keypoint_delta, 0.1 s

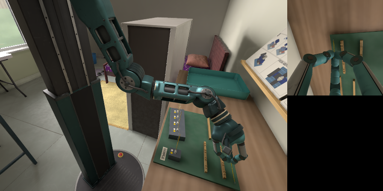R 316 447 272, 30 92 -25, -48 37 79, 0, tips 0 -11 153, 5 3 153, -5 3 153. Base. Camera 572, 1 55 83, 100 -2 0

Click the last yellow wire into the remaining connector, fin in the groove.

R500500500500500500500500500t500507495i490494493m510494493 B500500500
